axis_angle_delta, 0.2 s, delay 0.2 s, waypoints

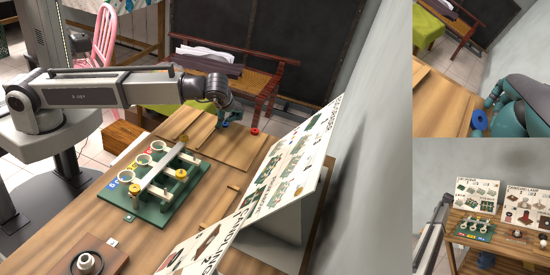R 619 345 13, 1 1 -100, 5 100 1, 18, tips 16 22 105, 17 73 105, 6 36 87, -9 32 78, -18 32 70. Base. Camera 1022 -488 658, -39 69 -61, 83 55 9

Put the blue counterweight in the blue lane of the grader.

position: 0.0 0.0 -0.8; rotation: -0.15 0.98 -0.10 0.5; gripper: 1.3; thumb: 0.1 0.5 -0.1; index: 0.0 -0.4 0.0; middle: 0.0 0.0 0.0; ring: 0.0 0.0 -0.1; little: 0.0 0.0 0.1
base: 0.0 0.0 0.0
